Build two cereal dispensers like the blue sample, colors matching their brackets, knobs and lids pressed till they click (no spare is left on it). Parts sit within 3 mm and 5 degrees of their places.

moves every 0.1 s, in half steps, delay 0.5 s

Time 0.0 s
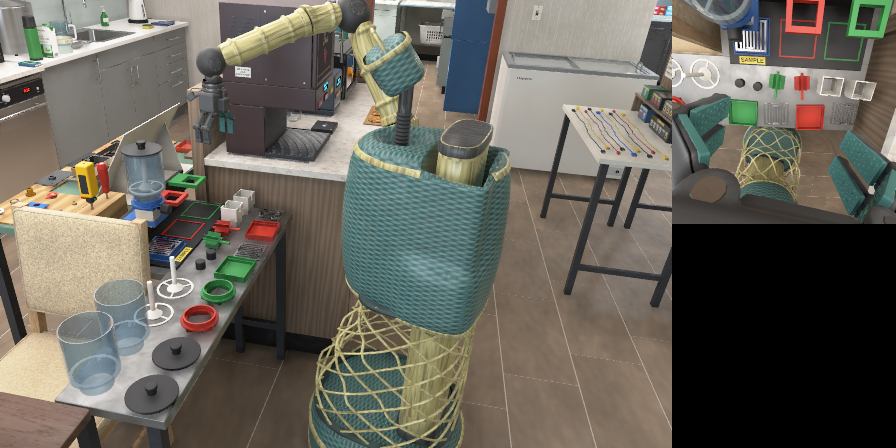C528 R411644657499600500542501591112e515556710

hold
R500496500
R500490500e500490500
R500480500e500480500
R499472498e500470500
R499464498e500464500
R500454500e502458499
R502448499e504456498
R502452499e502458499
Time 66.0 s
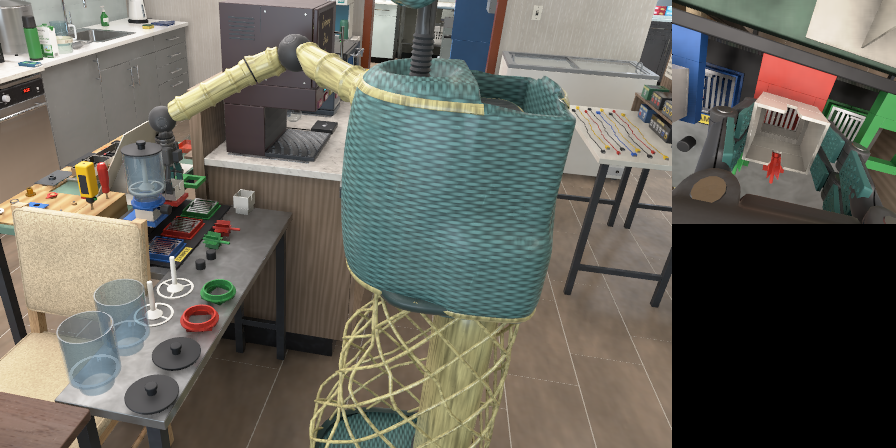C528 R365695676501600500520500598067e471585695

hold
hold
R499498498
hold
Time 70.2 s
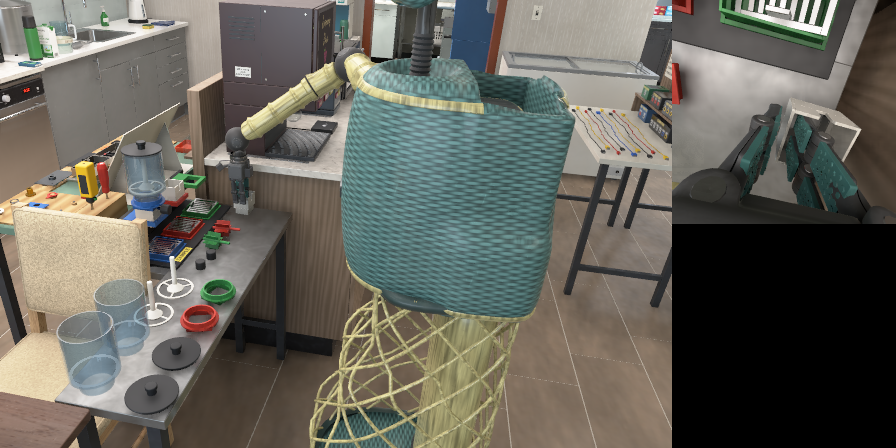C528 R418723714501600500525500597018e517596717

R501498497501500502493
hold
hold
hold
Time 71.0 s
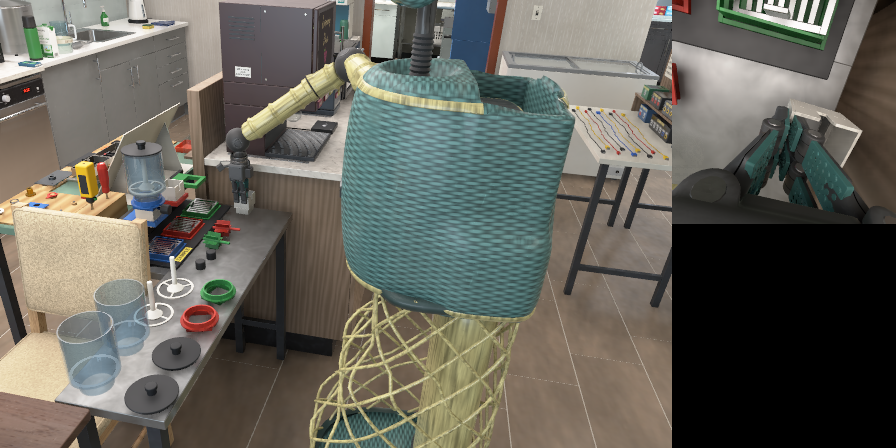C528 R418723715500600500525500597002e517597717

R501496497
hold
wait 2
R499476498
R495450496
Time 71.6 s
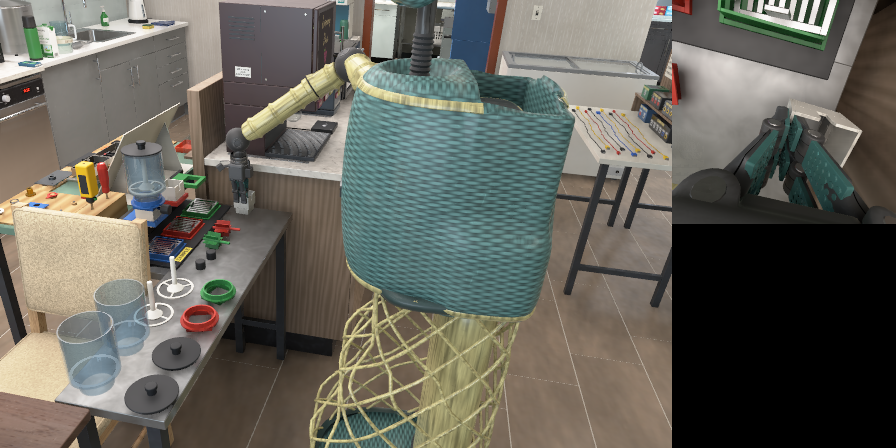C528 R418723715500600500525500597002e517597717

R484430481503498501500
R466422466e502482499
R445416454505498502500
R431416450505498502500
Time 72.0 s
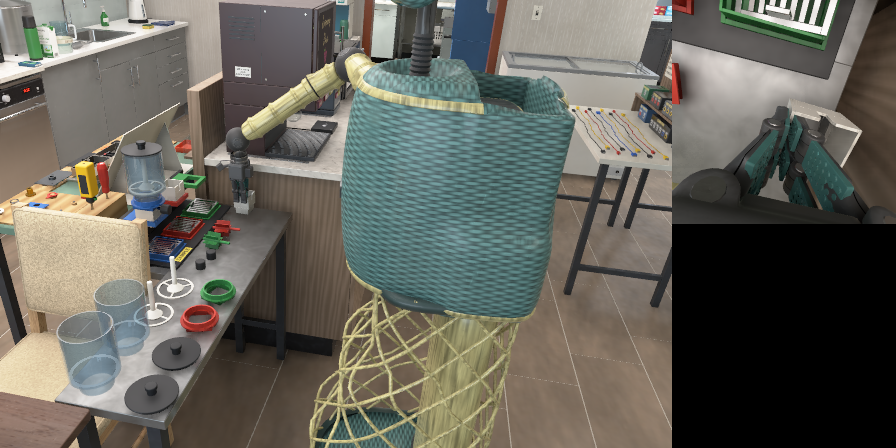C528 R418723714500600500525500597002e517597717

R423412465506498503500
R420410481506498503500
R415414492506496503500e444468479
R407424494506496503500e434470473
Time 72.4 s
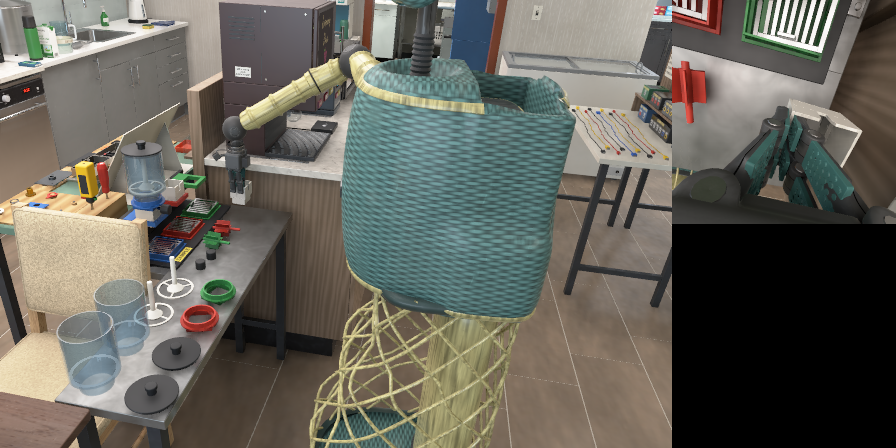C528 R416712712499600501524499597002e520594718

R407444499505498504500e431476471
R413464502505498504500e432482470
R433488506e441494474
R454510506504498503500
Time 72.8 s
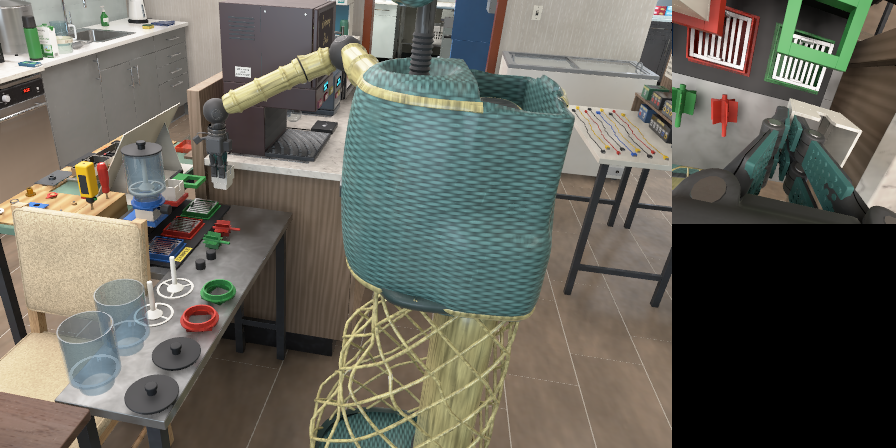C528 R399691704497600505523496597002e510585715

R475530504
R488536499
R498526496
R501506497501500502500
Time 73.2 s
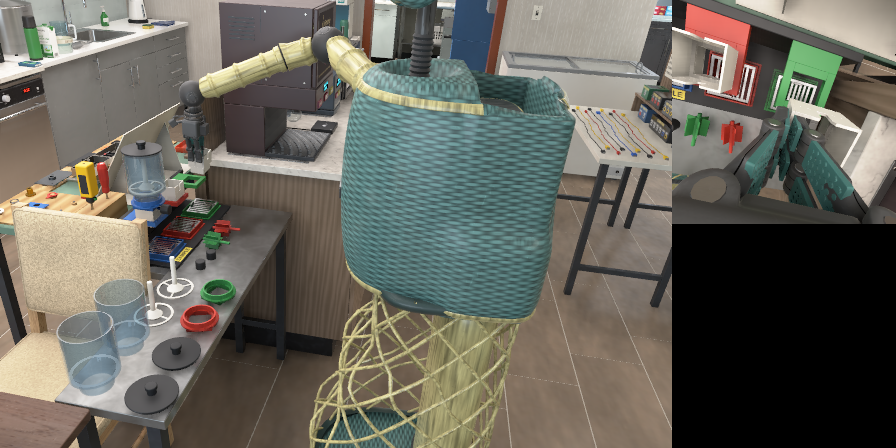C528 R380678703495600508520493598002e496580708

R502498499501500502500
hold
R500500500
R500508500
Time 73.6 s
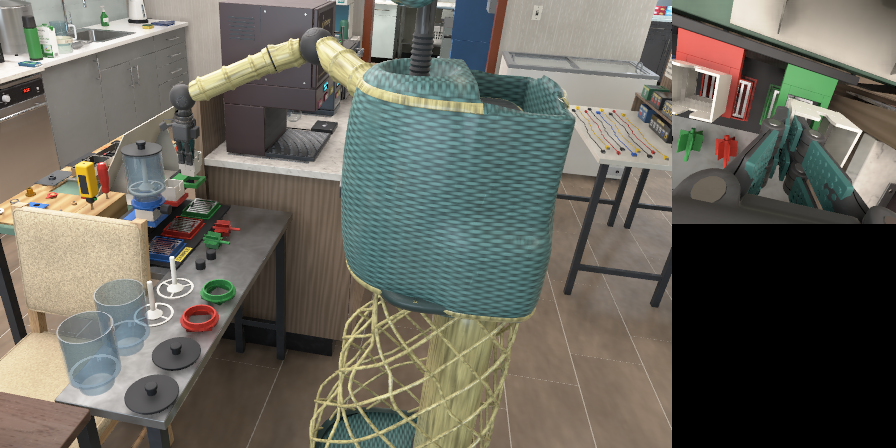C528 R373682705494599510520492598002e488581705

R499518503
R499520503
R500518500
R503508496
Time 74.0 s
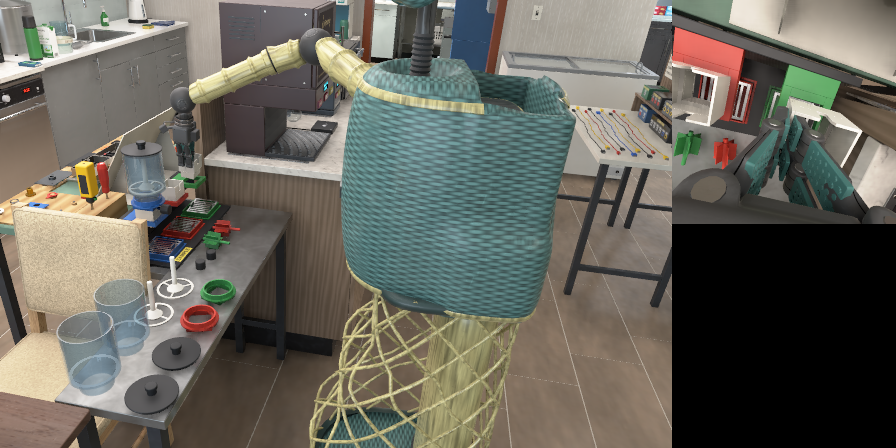C528 R372684704493599510520491598002e488581705

R505502493
R502504495499502498500
R498510501496502497500
R497516506488500490500
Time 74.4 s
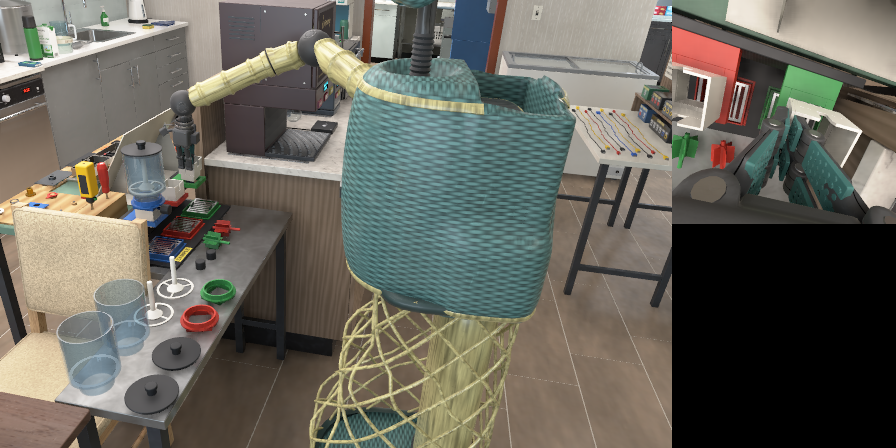C528 R372688705493599510520491598002e486582704

R496516509482500487500e480530492
R497514506486500491500
R498512501
R501506497
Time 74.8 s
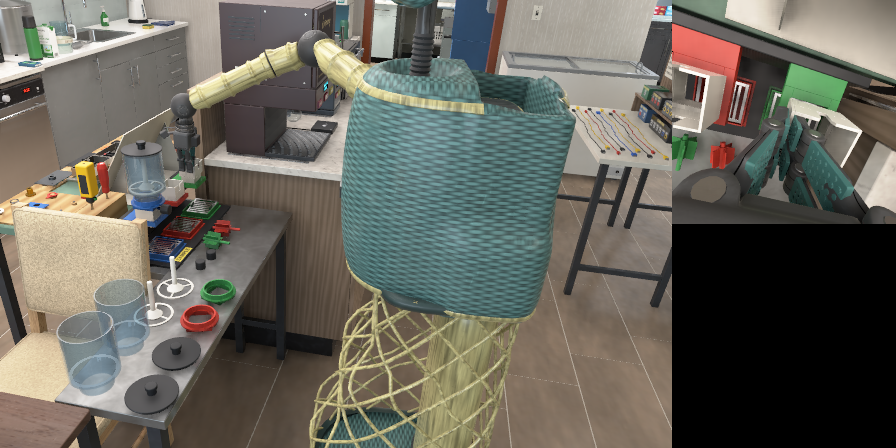C528 R372689704493599510520491598002e486583704

R501504497
hold
hold
hold
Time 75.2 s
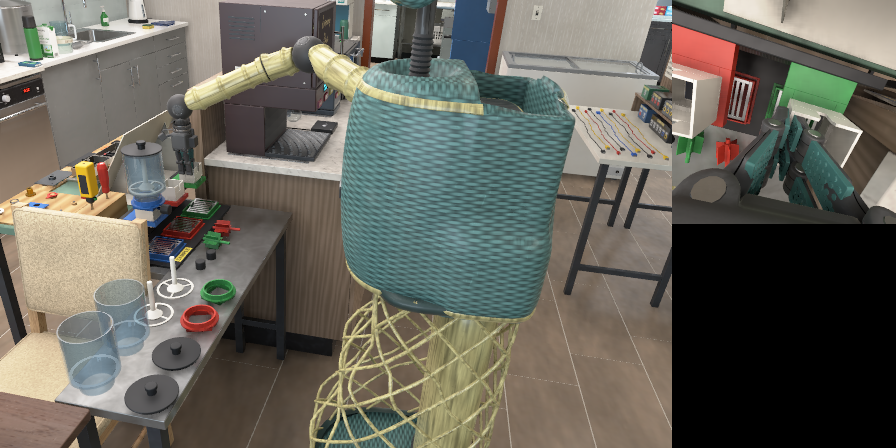C528 R371693706500600500520500598002e482588703

hold
R501498497500500500510
hold
hold
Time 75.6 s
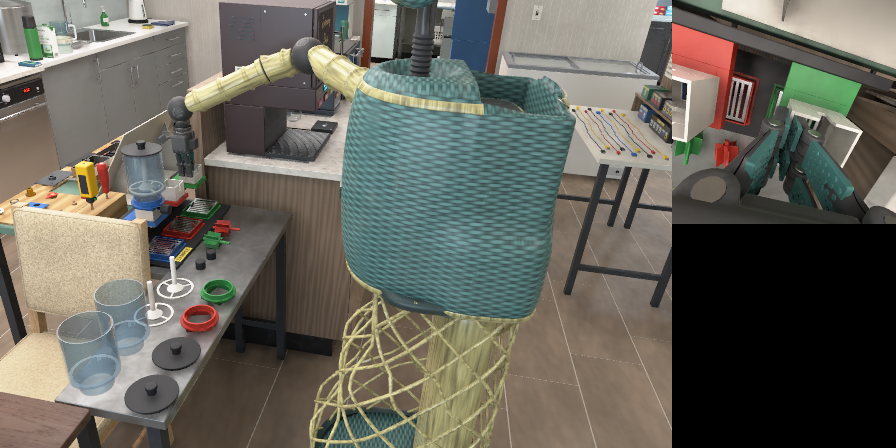C528 R371695706500600500520500598002e482588703

hold
hold
hold
R501480497
